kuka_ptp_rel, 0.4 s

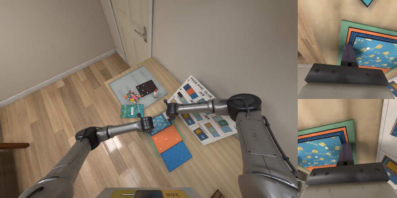R joints 70 30 -122 98 62 -54 54, 415 -153 26, 0 -1 -100, 47 -88 1, 0. L joints 33 18 -80 101 -144 90 -74, 326 12 25, -1 1 -100, 47 -89 -2, 0. Torso joints 536. Base. Head 0 66. Camera 220 0 802, 41 0 -91, 0 -100 0

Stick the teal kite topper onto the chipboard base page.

R: PTP_REL {A1 0.83, A2 -0.02, A3 -0.96, A4 -0.06, A5 0.60, A6 0.75, A7 -0.10}
L: PTP_REL {A1 0.00, A2 0.63, A3 0.04, A4 0.85, A5 0.10, A6 0.19, A7 0.11}
SET_torso({t1 -1.2})
